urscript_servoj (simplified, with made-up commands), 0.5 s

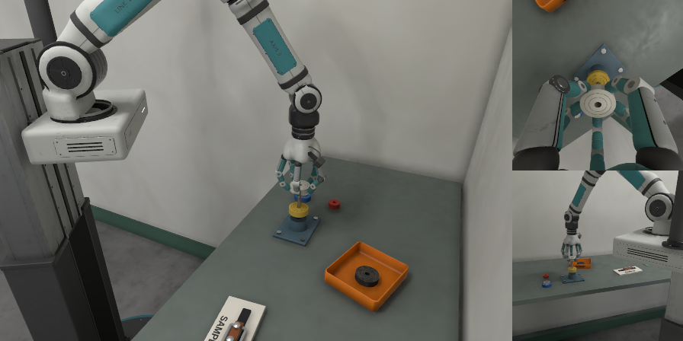R joints 0 43 104 0 33 -138, 586 -1 998, 0 0 -100, -74 67 0, 49, tips 0 -31 146, 30 -9 146, 20 27 146, -20 26 146, -31 -9 146. Torso joints 871. Base. Camera 373 -847 1501, 9 88 -47, 99 -11 -1
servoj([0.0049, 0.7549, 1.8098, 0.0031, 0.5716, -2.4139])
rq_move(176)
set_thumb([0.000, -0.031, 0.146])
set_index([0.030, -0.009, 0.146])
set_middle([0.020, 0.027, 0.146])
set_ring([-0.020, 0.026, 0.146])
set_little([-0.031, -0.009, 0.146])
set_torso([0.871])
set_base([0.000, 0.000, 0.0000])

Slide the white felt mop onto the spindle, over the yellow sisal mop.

servoj([0.0050, 0.7726, 1.8048, 0.0030, 0.5589, -2.4141])
rq_move(201)
set_thumb([0.000, -0.009, 0.135])
set_index([0.000, 0.000, 0.129])
set_middle([-0.002, 0.002, 0.129])
set_ring([0.001, -0.001, 0.127])
set_little([0.001, -0.001, 0.128])
